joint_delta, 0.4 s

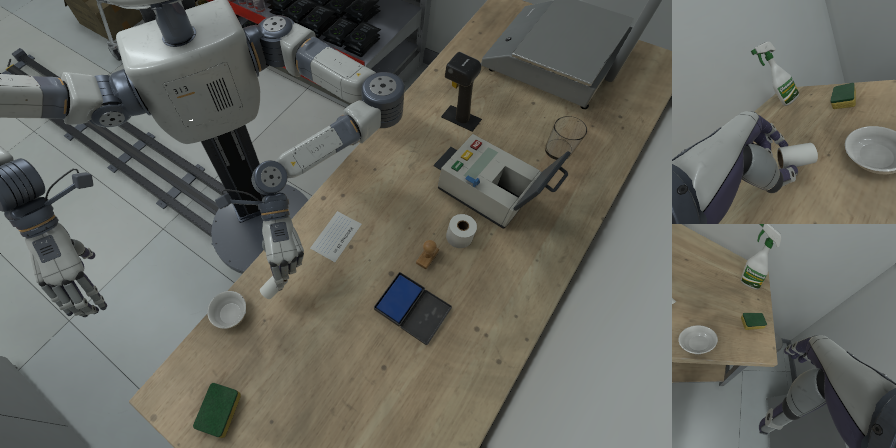R joints -15 129 24 108 106 -52 38, 534 -325 244, 0 0 -100, 100 0 0, 96, tips 15 -12 123, 21 106 124, 4 106 125, -13 107 122, -28 104 102. L joints 90 29 -91 107 36 -67 89, 618 -4 103, 30 -23 -93, -95 5 -32, 16, tips 15 -25 124, 16 -68 125, 6 -45 63, -10 -43 56, -22 -42 50. Torso joints 653. Base. Camera 1048 24 1008, -48 14 -87, 40 91 -8

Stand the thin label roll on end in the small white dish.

R500499499501499501500500 L556433458467529501373485t502485496i502516496m500500500r500500500l500500500 B500500500
